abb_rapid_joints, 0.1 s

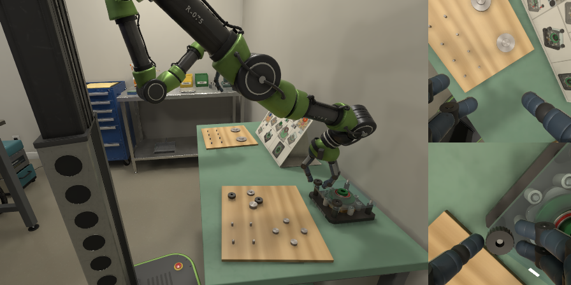R joints 9 39 33 30 -99 46, 617 -252 72, 0 0 -100, 53 -85 0, 31, tips 0 -24 145, 12 23 146, -12 23 146. L joints 17 5 124 37 -97 127, 512 280 307, 18 3 -98, 66 -75 10, 57, tips 0 31 145, 12 -57 147, -12 -29 147. Torso joints 825. Base. Camera 74 -748 515, 30 86 -41, 94 -34 -3
T_ROB_R: MoveAbsJ [9.1,38.8,33.3,29.5,-99.5,46.4], vmax, fine, tool0;
T_ROB_R: g_MoveTo 30.6;
T_ROB_R: Set_thumb [0.0,-24.3,145.2];
T_ROB_R: Set_index [11.5,23.4,146.3];
T_ROB_R: Set_middle [-11.5,23.3,146.3];
T_ROB_L: MoveAbsJ [17.1,4.6,124.1,37.5,-96.9,126.8], vmax, fine, tool0;
T_ROB_L: g_MoveTo 57.3;
T_ROB_L: Set_thumb [0.0,31.0,145.5];
T_ROB_L: Set_index [11.5,-57.4,146.9];
T_ROB_L: Set_middle [-11.5,-29.4,146.9];
Set_torso [825.4];
Set_base [0.0,0.0,0.0];

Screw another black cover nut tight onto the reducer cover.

T_ROB_R: MoveAbsJ [9.1,38.7,33.4,29.6,-99.5,46.4], vmax, fine, tool0;
T_ROB_R: g_MoveTo 23.2;
T_ROB_R: Set_thumb [0.0,-20.3,145.2];
T_ROB_R: Set_index [11.5,19.4,146.3];
T_ROB_R: Set_middle [-11.5,19.3,146.3];
T_ROB_L: Set_thumb [0.0,31.2,145.5];
T_ROB_L: Set_index [11.5,-57.4,147.0];
T_ROB_L: Set_middle [-11.5,-29.9,146.8];
Set_base [0.0,-0.1,0.0];
